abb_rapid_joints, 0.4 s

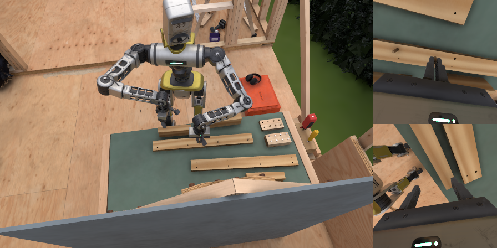R joints 98 25 -104 116 92 -78 7, 343 -47 130, 0 0 -100, 99 -11 0, 78. L joints 60 35 -61 100 68 -103 63, 446 157 97, 0 0 -100, 13 -99 0, 6. Torso joints 471. Base. Camera 1077 199 1317, -51 -9 -85, -11 99 -4
T_ROB_R: MoveAbsJ [98.2,24.6,-103.6,116.3,92.3,-77.8,6.7], vmax, fine, tool0;
T_ROB_R: g_MoveTo 77.5;
T_ROB_L: MoveAbsJ [59.9,35.5,-61.2,100.3,67.7,-103.3,63.4], vmax, fine, tool0;
T_ROB_L: g_MoveTo 6.0;
Set_torso [470.9];
Set_base [0.0,0.0,0.0];

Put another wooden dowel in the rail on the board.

T_ROB_L: MoveAbsJ [60.5,24.6,-63.9,94.6,63.6,-103.4,70.5], vmax, fine, tool0;
T_ROB_L: g_MoveTo 0.0;
